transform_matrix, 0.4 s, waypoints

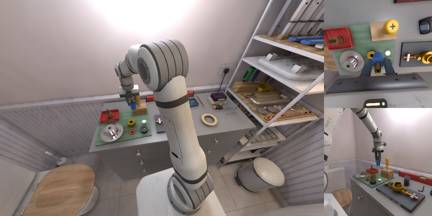R 562 165 184, 0 0 -100, -8 -100 0, 34. Base. Camera 2 127 664, 68 -20 -70, -28 -96 0
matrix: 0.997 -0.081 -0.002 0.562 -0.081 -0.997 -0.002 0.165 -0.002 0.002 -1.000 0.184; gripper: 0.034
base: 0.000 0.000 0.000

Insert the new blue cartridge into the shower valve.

matrix: 0.995 -0.102 -0.002 0.510 -0.102 -0.995 -0.007 0.020 -0.001 0.007 -1.000 0.184; gripper: 0.000
base: 0.000 0.000 -0.001
